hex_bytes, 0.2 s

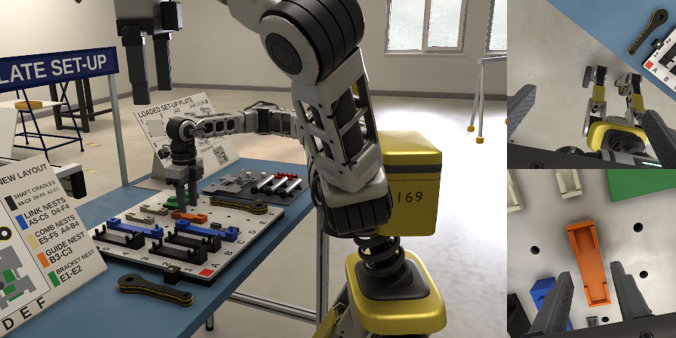R -195 475 1150, 0 100 0, 45 0 89, 39. L -143 90 649, 0 100 0, 6 0 100, 110. Base. Camera 1403, -1 31 95, 100 4 0

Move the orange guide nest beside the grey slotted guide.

7F77FC8C2800800800A49800800800800800800000800800800
